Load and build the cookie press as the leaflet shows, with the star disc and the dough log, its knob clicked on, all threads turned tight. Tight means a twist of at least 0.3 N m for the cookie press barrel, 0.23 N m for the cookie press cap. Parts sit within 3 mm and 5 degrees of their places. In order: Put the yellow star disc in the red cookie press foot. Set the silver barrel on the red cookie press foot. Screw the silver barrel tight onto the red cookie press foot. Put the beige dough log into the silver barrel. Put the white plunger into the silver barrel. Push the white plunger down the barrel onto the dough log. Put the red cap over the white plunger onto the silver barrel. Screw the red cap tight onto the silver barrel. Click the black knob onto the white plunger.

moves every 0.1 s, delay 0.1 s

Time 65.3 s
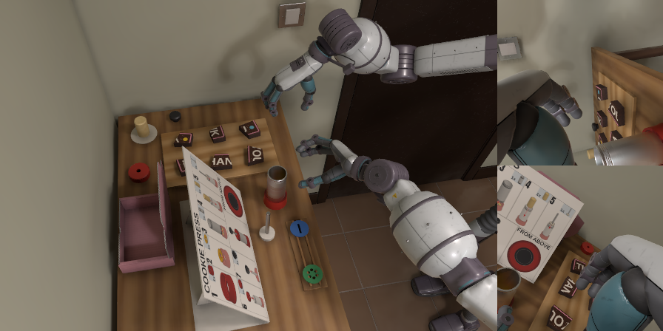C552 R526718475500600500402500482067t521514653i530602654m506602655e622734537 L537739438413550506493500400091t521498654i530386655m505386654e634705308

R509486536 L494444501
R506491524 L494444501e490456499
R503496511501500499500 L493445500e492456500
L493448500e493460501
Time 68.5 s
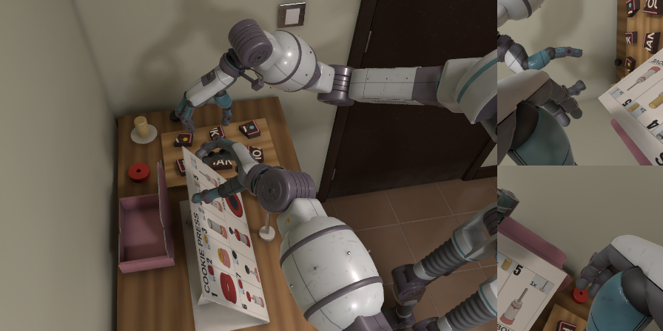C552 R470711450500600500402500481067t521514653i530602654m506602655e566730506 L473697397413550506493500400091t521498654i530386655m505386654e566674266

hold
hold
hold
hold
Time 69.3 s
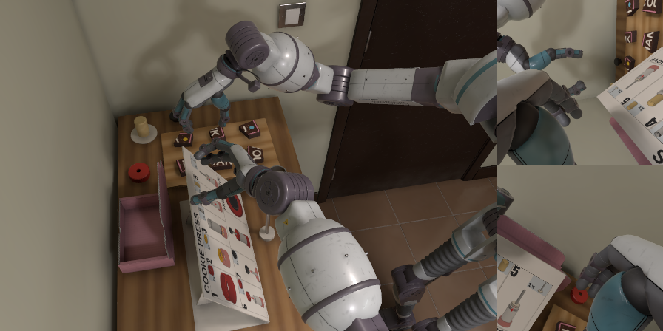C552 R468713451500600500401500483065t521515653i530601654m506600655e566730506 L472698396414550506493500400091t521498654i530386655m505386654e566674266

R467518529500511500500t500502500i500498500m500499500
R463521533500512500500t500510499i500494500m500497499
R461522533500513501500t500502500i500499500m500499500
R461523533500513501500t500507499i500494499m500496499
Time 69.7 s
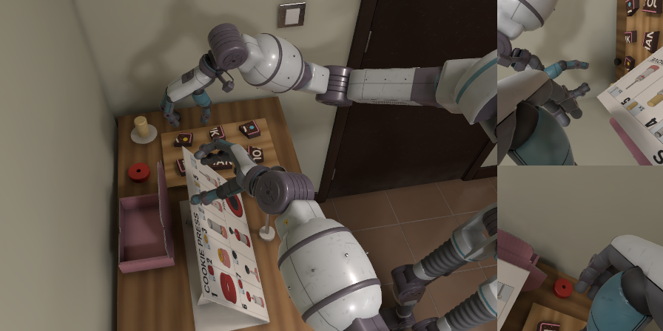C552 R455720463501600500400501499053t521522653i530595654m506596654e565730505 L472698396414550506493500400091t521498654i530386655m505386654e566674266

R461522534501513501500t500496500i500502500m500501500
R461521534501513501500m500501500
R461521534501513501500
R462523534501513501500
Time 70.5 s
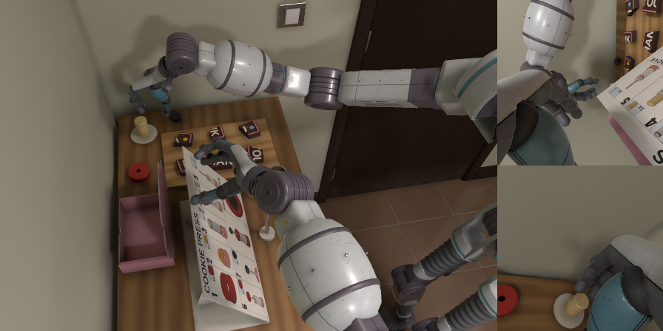C552 R423739490501600499406501534056t521520653i530596654m506596654e555724496 L472698396414550506493500400091t521498654i530386655m505386654e566674266

R463527532501513501500
R466531530501513501500
R469533526501513502500
R480532516501509502500
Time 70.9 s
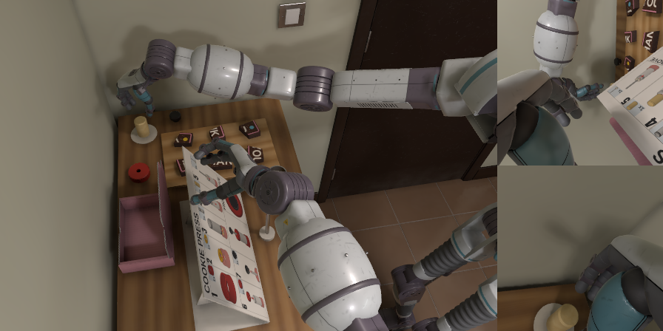C552 R407753504502600499415502553056t521520653i530596654m506596654e543714485 L472698396414550506493500400091t521498654i530386655m505386654e566674266

R491526507501505501500
R498515502
hold
R500500500501500501500
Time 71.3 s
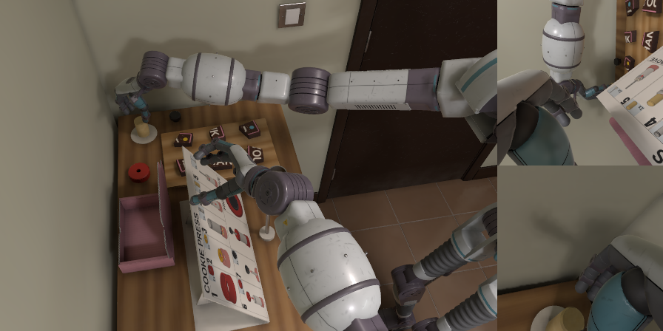C552 R405760506501600499417501556056t521520653i530596654m506596654e541713482 L472698396414550506493500400091t521498654i530386655m505386654e566674266

hold
R501503500
R503509502
R506518504t500502500i500498500m500499500
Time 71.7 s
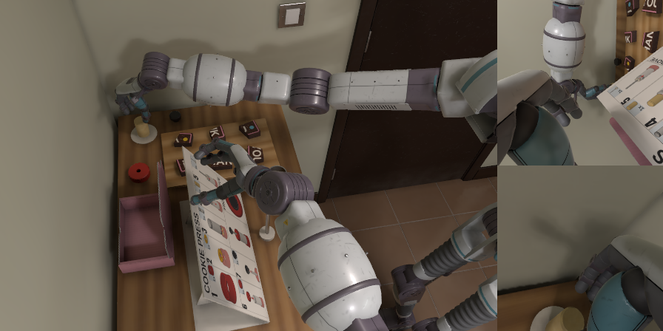C552 R405760506500600500417500556056t521520653i530596654m506596654e542714482 L472698396414550506493500400091t521498654i530386655m505386654e566674266

R505524504t500505500i500495500m500495500
R502523501t500509500i500492500m500492500
R500516499t500511500i500490500m500490500
Rt500510500i500489500m500489500
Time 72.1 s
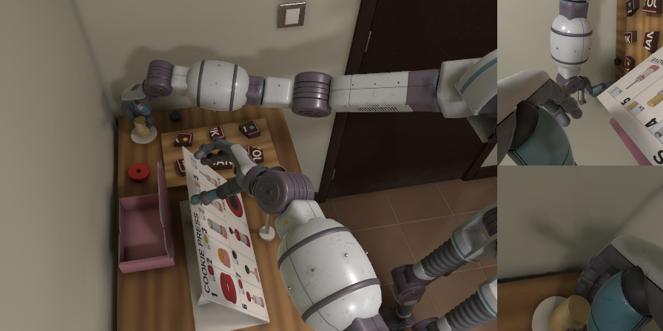C552 R407769507501600500417501556044t521526653i530590655m506590654e544717482 L472698396414550506493500400091t521498654i530386655m505386654e566674266

Rt500509500i500503500m500489500
Rt500498500i500501500m500501500
Rt500502499i500496499m500502499
Ri500494499m500501499
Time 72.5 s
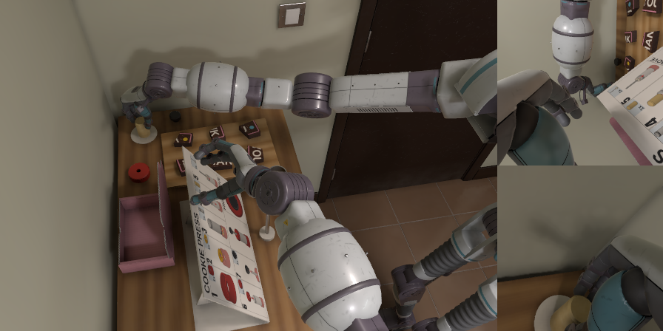C552 R407770507500600500417500556037t521529653i530587655m506585654e544718482 L472698396414550506493500400091t521498654i530386655m505386654e566674266

Rm500499500
Rt500503500i500497500
Rm500499500
hold
R500498500t501504499i500497499m500498499
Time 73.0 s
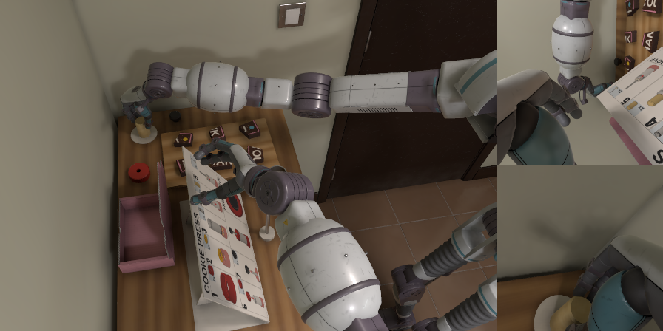C552 R407770507500600500417500556035t521529653i530585655m506584654e544718482 L472698396414550506493500400091t521498654i530386655m505386654e566674266

R500490500
R501478500500499500500
R504462498500493500500
R509452495500487500500e510498522
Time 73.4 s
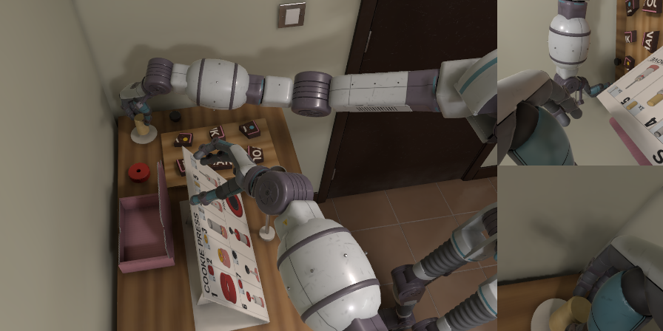C552 R407764507500600500417500555034t521530653i530585654m506583654e544717483 L472698396414550506493500400091t521498654i530386655m505386654e566674266

R518450491500484500500e515502528
R526454486500483500500t500504500i500497500m500499501
R533460481499483500500i500496500
R537465478499483499500t500505499m500499500
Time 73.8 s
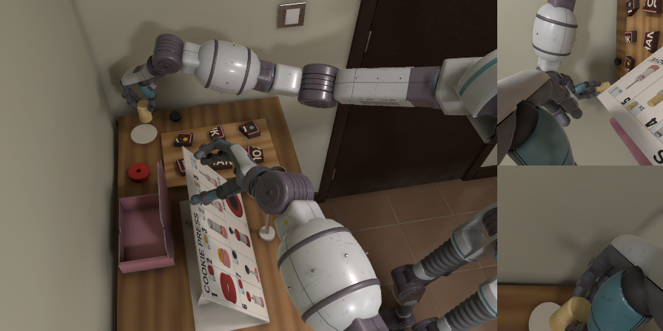C552 R415745502499600501406499535033t521530653i530585655m506583654e550719493 L472697396414550506493500400091t521498654i530386655m505386654e566674266

R541471475499483499500i500495499m500498499
R543475473499483499500t501506499
R546480473499483499500
R547483472499483498500
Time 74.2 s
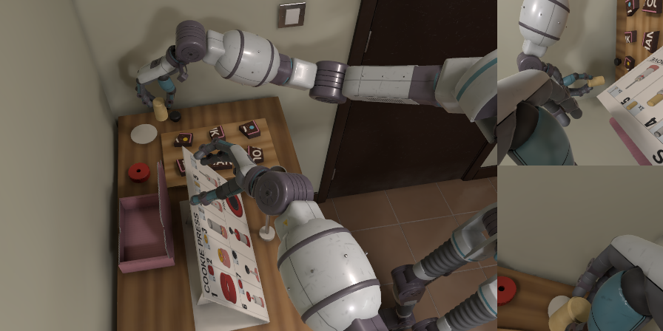C552 R433732490499600501400498510031t521531653i530584655m506582654e562726506 L472698396414550506493500400091t521498654i530386655m505386654e566674266

R547486472499483498500
R547488471499483498500
R548490471499483498500
R548492471499482499500
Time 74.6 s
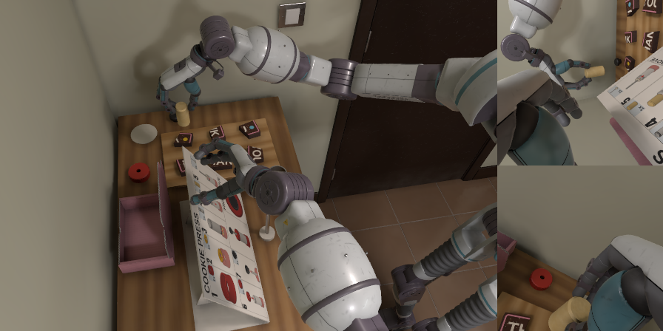C552 R450727480499600501401499489031t522531653i530584655m506582654e570729512 L472698396414550506493500400091t521498654i530386655m505386654e566674266

R548493471499482499500
R548494471499483498500
R548495471499483498500
R548497470499483498500
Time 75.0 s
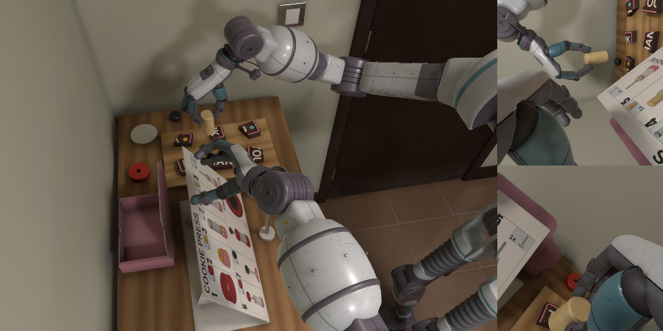C552 R470724469499600501406499466031t522532653i530584655m506582654e579732518 L472698396414550506493500400091t521498654i530386655m505386654e566674266

R548498470499483499500
R549498471500483499500
R549500471500483498500
R548501471499483498500
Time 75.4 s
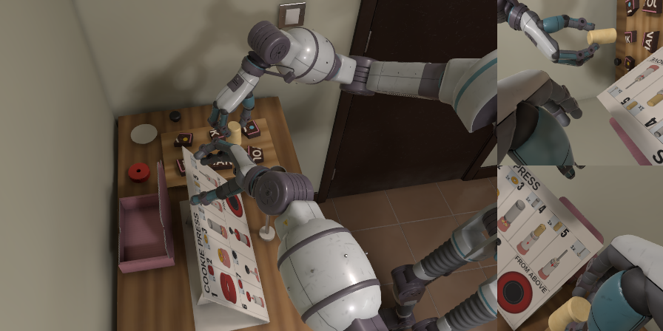C552 R489723457498600501417499444030t522532653i530584655m506582654e587734522 L472698396414550506493500400091t521498654i530386655m505386654e566674266

R548503470499483498500
R548505471499483499500
R547509471500483499500e515511500
R543514474499484499500
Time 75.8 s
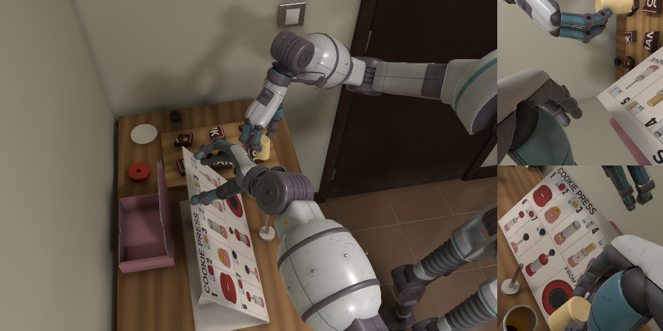C552 R511725444499600501434500424030t522532653i530584655m506582654e595738524 L472698396414550506493500400091t521498654i530386655m505386654e566674266

R529519482499488498500
R514521491499493498500
R503515497
hold
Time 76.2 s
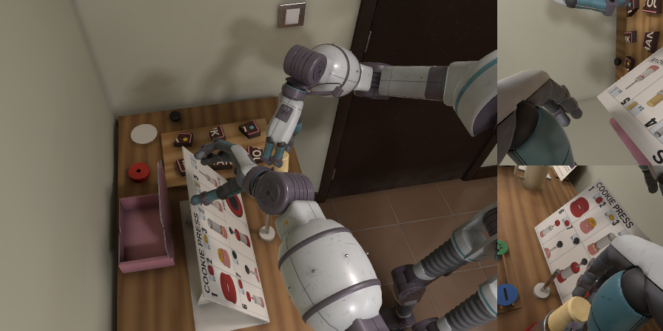C552 R519732439500600500444500417030t522532653i530584655m506582654e600741524 L472698396414550506493500400091t521498654i530386655m505386654e566674266

R500501500
hold
hold
hold
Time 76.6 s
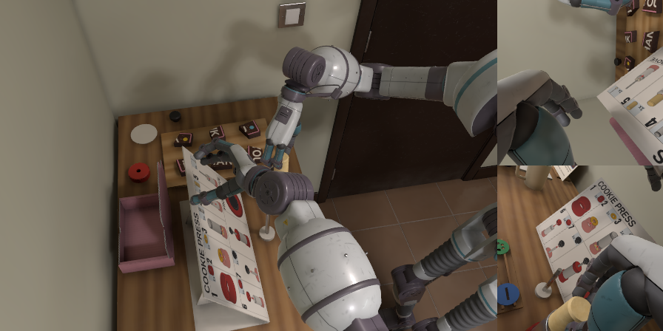C552 R519732439500600500444500417030t522532653i530584655m506582654e600742524 L472698396414550506493500400091t521498654i530386655m505386654e566674266

R498500500503500497500
R496500500505500493500
R494500500507500490500
R495502499508500490500
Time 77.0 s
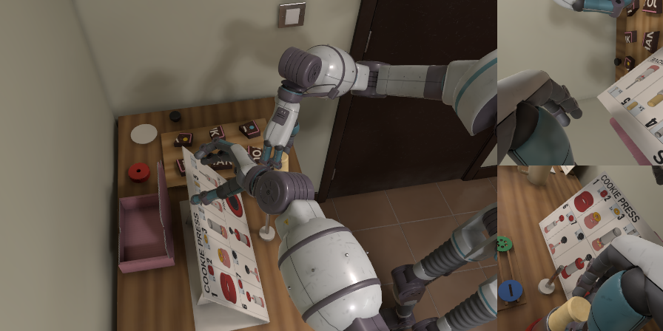C552 R519733439506600505444507418030t522532653i530584655m506582654e597739524 L472697396413550506493500400091t521498654i530386655m505386654e566674266

R496508499506500492500e483486501
R498514499504500495500e495485509
R500520500502500497500e503491509
R500522501501500499500
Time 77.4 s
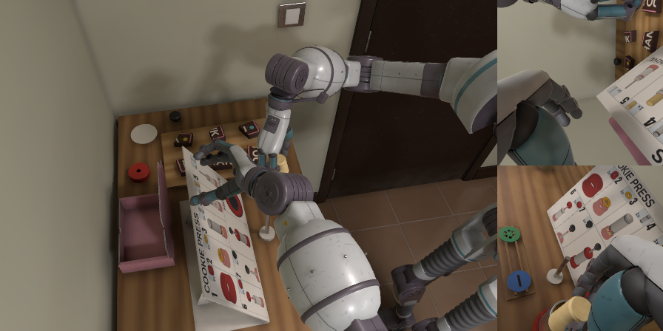C552 R518736439517598513445520419030t522532653i530583655m506582654e590733524 L472698396414550506493500400091t521498654i530386655m505386654e566674266

R500524501501500499500
R500520500502500499500
R500511499
hold
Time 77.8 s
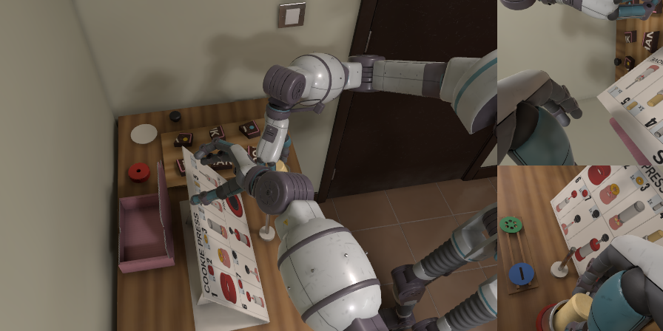C552 R518745439518597515446523419030t522532653i530583655m506582654e592734525 L472698396414550506493500400091t521498654i530386655m505386654e566674266

hold
hold
R500500501
hold
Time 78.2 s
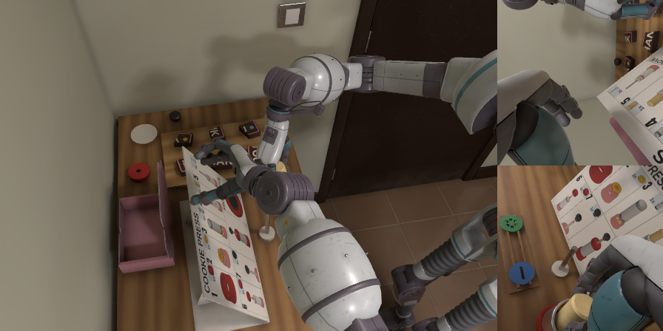C552 R518745439518597515446523419030t522532653i530583655m506582654e592734525 L472698396414550506493500400091t521498654i530386655m505386654e566674266

hold
R501500500499500501500
R501500500498500502500
R501499501496500503500
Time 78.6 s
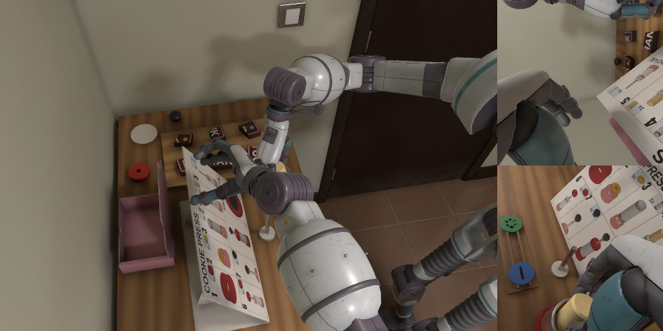C552 R518746439517597514445522419030t522532653i530583655m506582654e593734525 L472698396414550506493500400091t521498654i530386655m505386654e566674266

R501499501495500503500
R501500502494500504500
R501500501493500505500
R501500502492500506500
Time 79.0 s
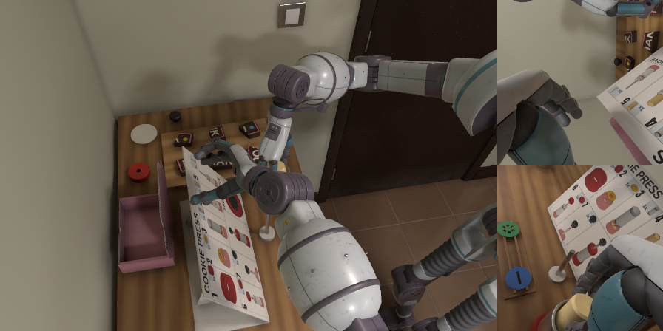C552 R518745439512599507445513418030t522532653i530583655m506582654e597736527 L472698396414550506493500400091t521498654i530386655m505386654e566674266

R501500501492500506500
R501500502493500506500
R501500501494500505500
R501500501495500504500
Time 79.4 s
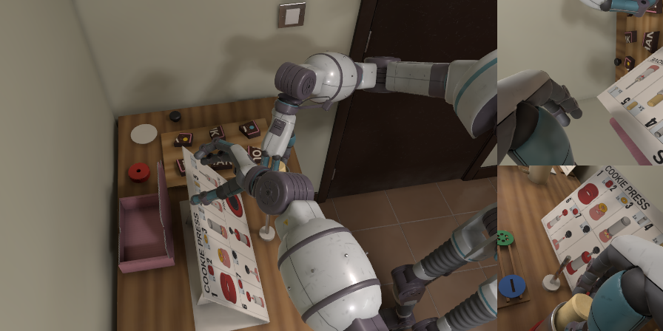C552 R518746440504600496444499417030t522532653i530583655m506582654e606739529 L472698396414550506493500400091t521498654i530386655m505386654e566674266

R500500501496500503500
R500500501497500502500
hold
R500500499499500501500
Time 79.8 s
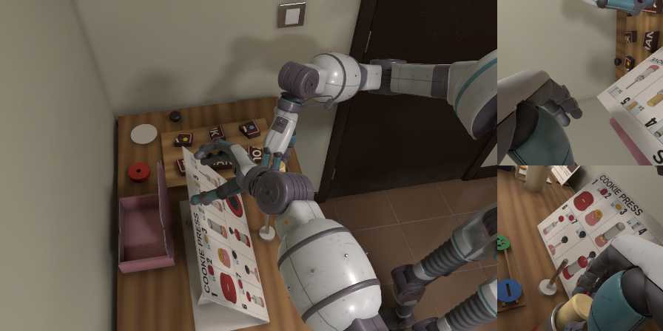C552 R518746440500600491444492417030t522532653i530583655m506582654e612741529 L472698396414550506493500400091t521498654i530386655m505386654e566674266

Rt500504499i499496499
R500500500
hold
R501500501
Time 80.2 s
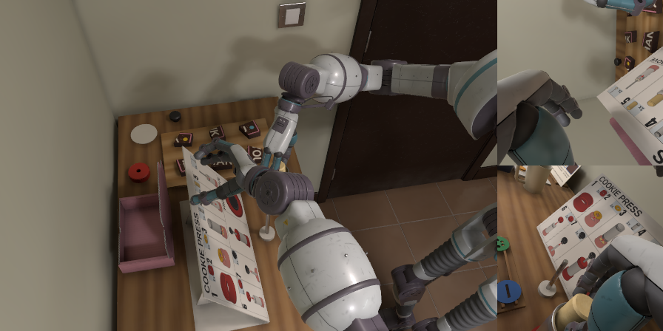C552 R518746440499600490444492417030t522531653i529583654m506582654e612741529 L472698396414550506493500400091t521498654i530386655m505386654e566674266

R502500501501500501500
R502501501502500502500
R503501502502500503500
R503501502502500502500
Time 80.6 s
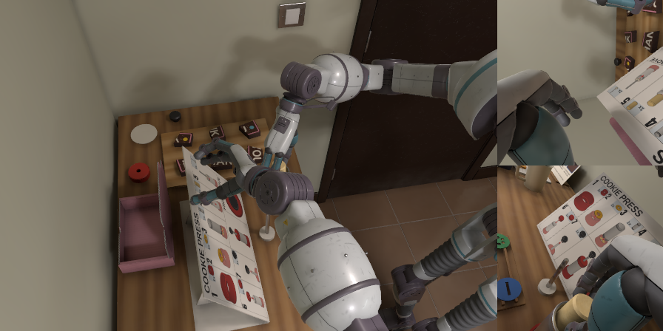C552 R519746440497600492445492417030t522531653i529583654m506582654e613741530 L472698396414550506493500400091t521498654i530386655m505386654e566674266

R503501502502500502500
R502501501
hold
hold
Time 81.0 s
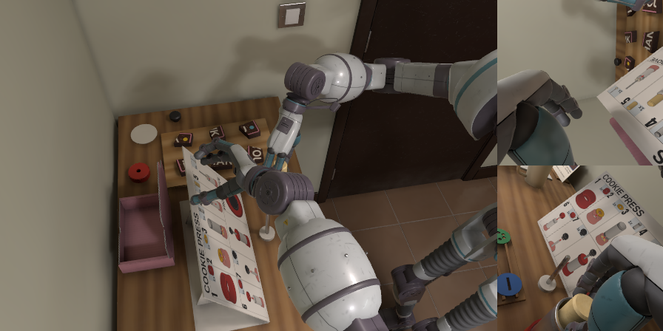C552 R520747441495600494445492417030t522531653i529583654m506582654e615741530 L472698396414550506493500400091t521498654i530386655m505386654e566674266

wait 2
Rt500503500i500498500
Rt500501500i500499500
Rt500499500i500501500m500501500
hold
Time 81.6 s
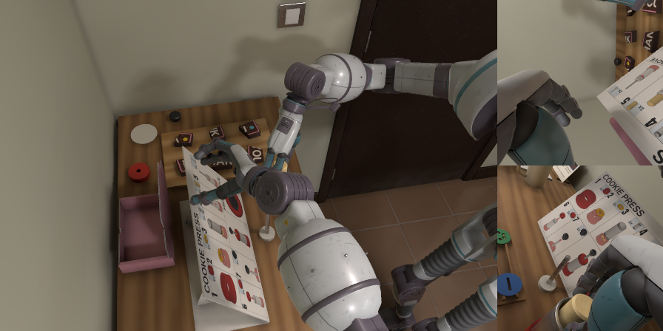C552 R520747441495600494445492417031t521531653i530583655m506582654e615741530 L472698396414550506493500400091t521498654i530386655m505386654e566674266

Rt500499500i500501500m500502500
Ri500501500
Rt500496500i500505500m500506500
R500498500t500495500i500506500m500507500
